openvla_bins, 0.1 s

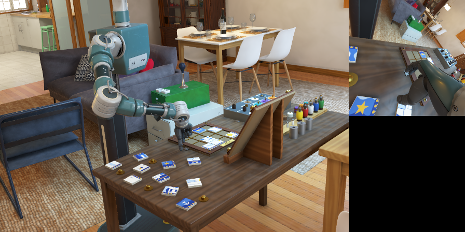R 31 129 1861, 8 94 34, 6 -35 94, 70, tips 15 4 124, 24 89 125, 6 89 126, -10 41 66, -21 39 59. Base. Camera 1605, -7 -94 -34

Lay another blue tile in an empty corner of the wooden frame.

118 135 114 127 118 124 187 128 128 128 128 128 128 128 128 128 128 128 128 128 128 128 128 128 128
